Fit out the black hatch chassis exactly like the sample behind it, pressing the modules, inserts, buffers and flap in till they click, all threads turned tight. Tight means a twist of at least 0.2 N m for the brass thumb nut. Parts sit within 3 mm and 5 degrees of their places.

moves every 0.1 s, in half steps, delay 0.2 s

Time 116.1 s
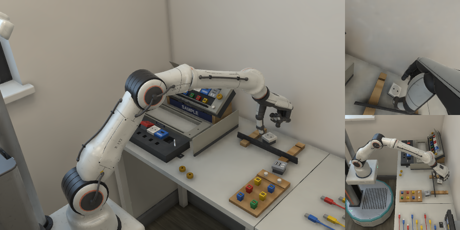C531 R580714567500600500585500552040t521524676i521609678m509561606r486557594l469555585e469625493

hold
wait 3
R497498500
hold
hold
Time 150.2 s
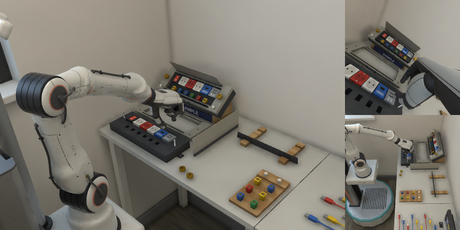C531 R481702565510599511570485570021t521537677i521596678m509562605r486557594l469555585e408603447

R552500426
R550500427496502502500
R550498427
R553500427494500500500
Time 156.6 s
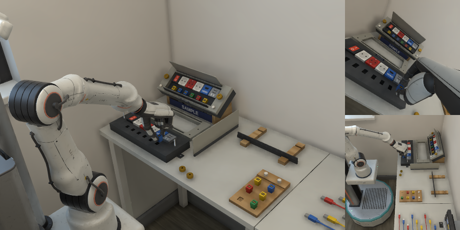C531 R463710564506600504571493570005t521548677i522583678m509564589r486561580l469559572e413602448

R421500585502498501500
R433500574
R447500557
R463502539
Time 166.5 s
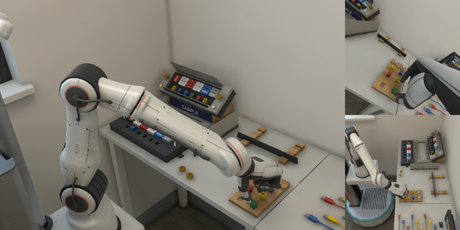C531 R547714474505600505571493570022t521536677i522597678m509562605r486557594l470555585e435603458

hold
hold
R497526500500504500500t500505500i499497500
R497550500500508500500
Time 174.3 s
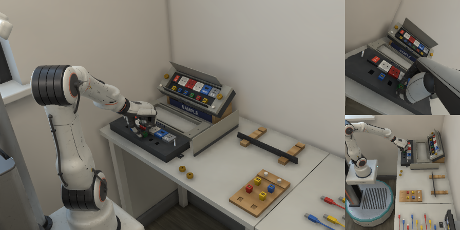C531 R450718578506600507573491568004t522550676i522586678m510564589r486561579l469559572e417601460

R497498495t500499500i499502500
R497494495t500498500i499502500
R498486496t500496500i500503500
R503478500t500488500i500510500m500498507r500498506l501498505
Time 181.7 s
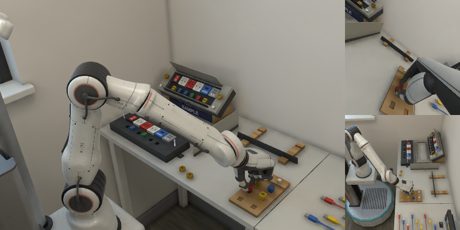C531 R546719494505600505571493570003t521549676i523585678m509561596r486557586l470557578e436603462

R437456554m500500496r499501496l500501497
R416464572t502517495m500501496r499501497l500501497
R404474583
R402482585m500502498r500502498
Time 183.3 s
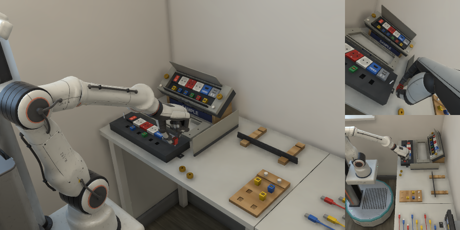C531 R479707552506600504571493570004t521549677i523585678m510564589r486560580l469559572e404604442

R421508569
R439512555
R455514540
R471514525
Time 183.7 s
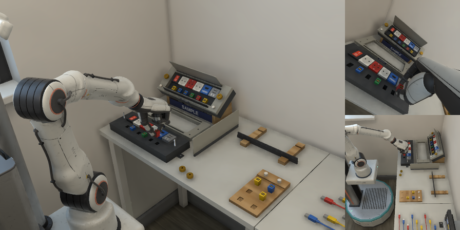C531 R460709568506600504571493570004t521549677i523585678m510564589r486560580l469559572e413602448

R487514512
R495514506
hold
hold
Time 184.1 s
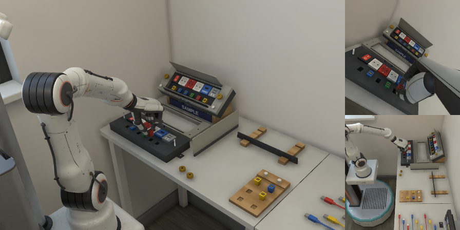C531 R457712571506600504571493570004t521549677i523585678m510564589r486560580l469559572e415602452

hold
hold
hold
hold
R501498496
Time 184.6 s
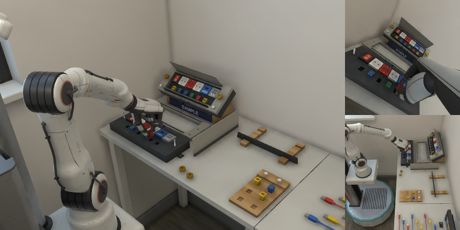C531 R457712571505600504571493570004t521549677i523585678m510564589r486560580l469559572e415602452

hold
Rt503517495r499501499
R501500498
hold
hold
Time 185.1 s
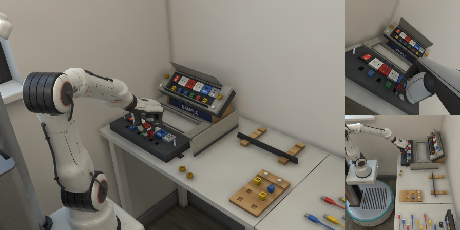C531 R457712571505600505571493570004t522549677i523585678m510564589r485560580l469559572e414602452

R497504497501502490500
R491510498500504479500
R490514499501506472500
R489516501501506469500
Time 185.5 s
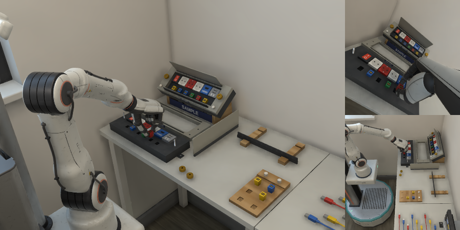C531 R457713570510599505571489569004t522549677i523585678m510564589r485560579l469559572e415602452

R490516499501504469500
R494512500501502480500
R497508500501502493500
R497506497
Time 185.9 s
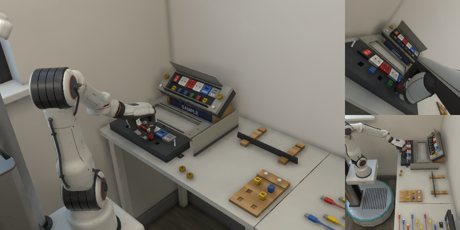C531 R456715571532595505569473567004t522549677i523585678m510564589r485560579l469559572e417601459

R491504498499500502500
R500502497498500514500
R511502496499500531500
R517502496501500541500
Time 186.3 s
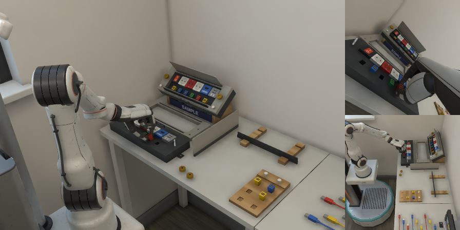C531 R455717571530595505571474566004t522550676i523585678m510564589r485560579l469559572e417601460

R517500499503500537500
R513500498
R507498498500500506500
R504498498
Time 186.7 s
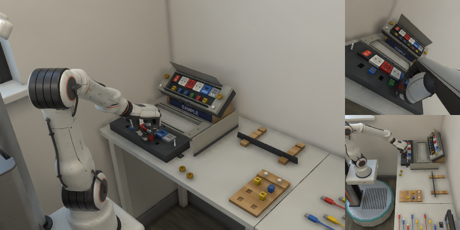C531 R457718571508600505575491566004t522550677i523585678m510564589r485560579l469559572e416601456

hold
hold
R500500497t502514496i501486496
Rt501506498i501494498
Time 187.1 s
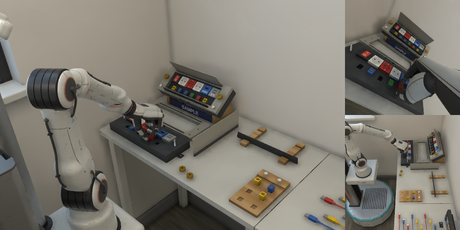C531 R457718571507600505574492566004t522549677i523585678m510564589r485560579l469559572e416601456

R498500496t500499500i501500500l500500501
R498500496t500499500i500501500l500500501
R498498496t500499500i500501500l501500500
R498494496t500498500i499502500l501500500
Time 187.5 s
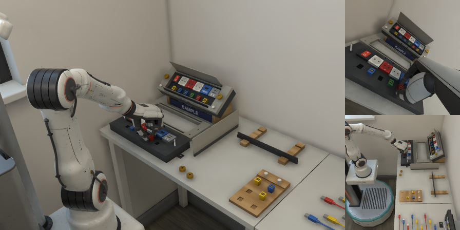C531 R457718570507600505575492566006t522548677i523586679m510564589r485561579l469559573e416601455

R498486496t500495500i499504500m500500501r500500501
R502476501503500500500t500490500i499510499m500501505r500499502l500499502
R523474520507500495500t499490500m499498509r500497509l501496505
R544480535508500491500m499499505r500498506l501498505
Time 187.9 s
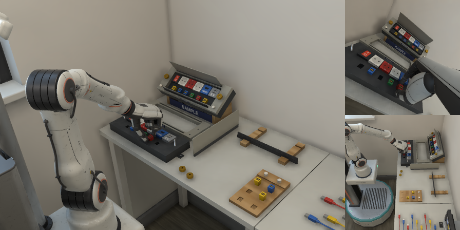C531 R456716570507600505575491566012t522544677i522590679m510564590r485560580l469559573e415602453

R533504526505500494500m499498508
R513524509m500499507r500500503l501500502
R501530498m500498506l500500502
R501536496i499499500m500500503r500500503l500500502
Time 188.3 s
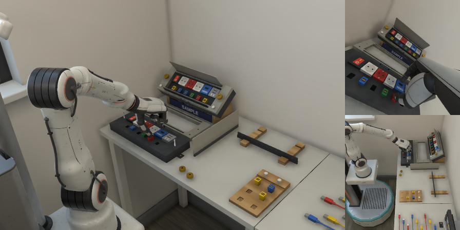C531 R463714576511599509574486566023t520535677i522598678m509561602r486558587l469556579e416601458

R501538496m500501502r500500503l501500502
Rt503499501r500500503l501500502
R507536495r500500503l501500502
Rt506497502r500499502l500500502
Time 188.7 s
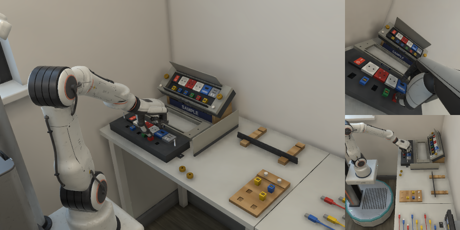C531 R462714576509599510574487566021t517538675i521598678m509561605r486558592l469556581e416601459

R505532494t505499501i500498500l501499503
R502514491t504500501l501499501
R502492491t504506500i501493499m500500497r500500497l501500498
R508474494t503510498i502487497m500500495r500500496l501500496
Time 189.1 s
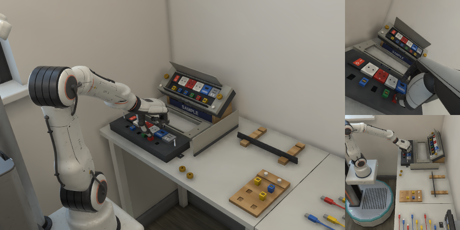C531 R462714576508599509574488566022t518536675i521597678m509562605r486557594l470555584e416601459

R511462491t502514497i502485496r500500496l501501496
R524460473t500495501i499506501m500500503r500500503l500500503
R544462453m500500503r500500503l500500503
R565470435500498500500m500500503r500500503
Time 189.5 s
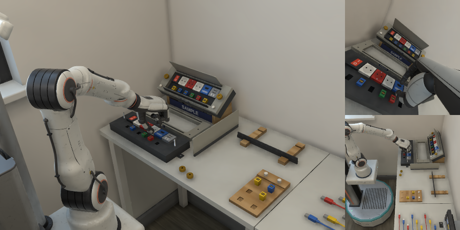C531 R464709574511599509574486566003t523548674i523584675m509561600r486557590l470556580e414602452

R580476421i499503501m500500502l500500501
R578482422499500502500
R572488427
R566494433
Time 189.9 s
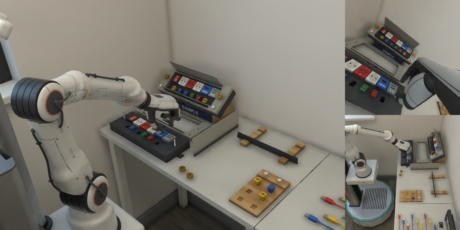C531 R479703560510599509573486567021t522537676i522597678m509561605r486557593l470556584e406604443

R564496436
R562498438497498500500
R562500438
R564500436
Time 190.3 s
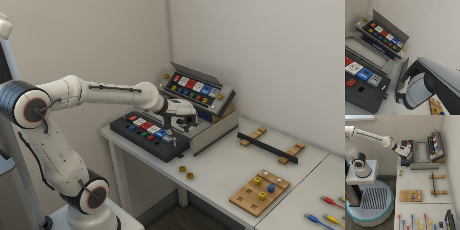C531 R493702546509599509573487567021t522537676i521597678m509561605r486557594l470556584e399604445

R564500436496500499500
R566500433
R578502422497498500500
R586500413497498500500
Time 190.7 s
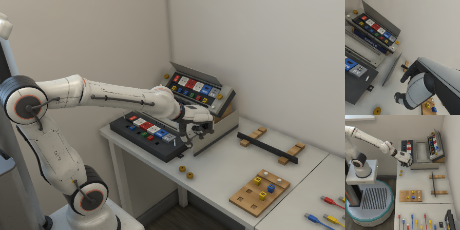C531 R506702532508599508573489568021t522537676i521597678m509561605r486557594l470556584e399603452

R590502409
R587504412496500502500
R589508410494498500500
R588512412
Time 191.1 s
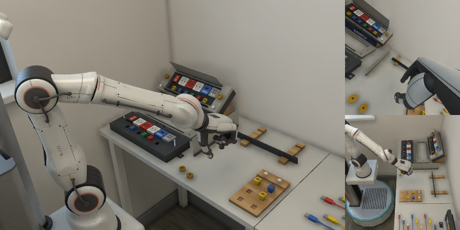C531 R528702511506600507572491569021t522537676i521597678m509561605r486557594l470556584e411601460

R588518412497500500500
R581524419497500500500
R568528432
R550528448
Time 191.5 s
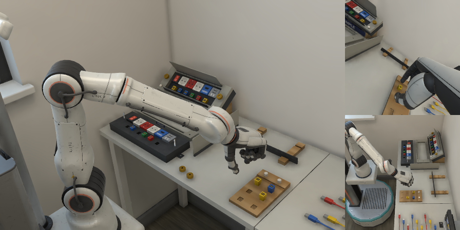C531 R547706492505600506571492570021t522537676i521597678m509561605r486557594l470556584e430602461

R533528468497500500500
R517526483
R507522492497500497500
R501514498
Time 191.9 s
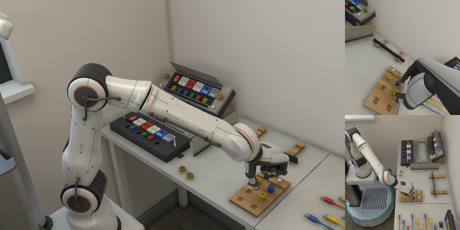C531 R556712484504600506571493570021t522537676i521597678m509561605r486557594l470556584e441605460

R499506502
hold
hold
hold
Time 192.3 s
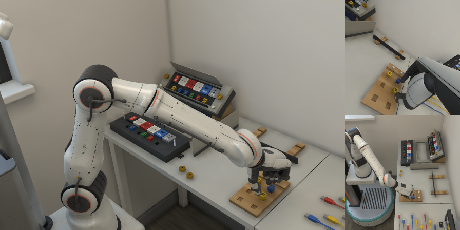C531 R556714483505600505571493570021t522537676i521597678m509561605r486557594l470556584e442605460

hold
R496498502
hold
hold
hold
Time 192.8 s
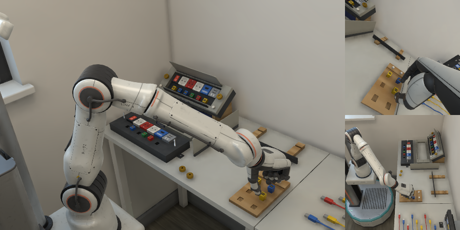C531 R556714484505600505571493570021t522537676i521597678m509561605r486557594l470556584e441605460

R497526500500504500500t500504501i500495500
R496550499500506500500t500505501i500494500
R497546500t500505500i500494500
R500524503500502500500t499506500i500494500
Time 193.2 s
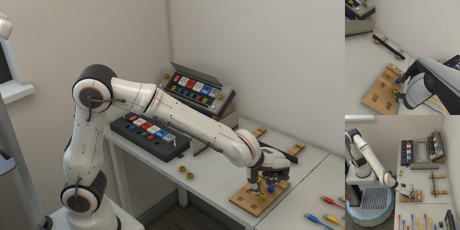C531 R556718484505600504572493569018t522539677i522595678m509561605r486557594l470556584e443605460

R500510503t499505500i500494500
Rt500505500i501494500
Rt500506500i501494500
Rt500506500i501494500
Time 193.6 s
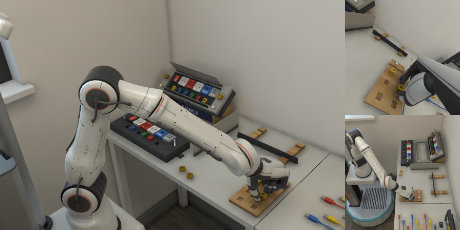C531 R556723484505600505573493568007t521546677i522586679m509561605r486557594l470556584e445606460

Rt501506498i501494498m500500499r500501499
Rt501512496i501488496m500500496r500501496l501501497
Rt502517494i503483494m500499495r500500496l501501496
Rm500500495r500500496
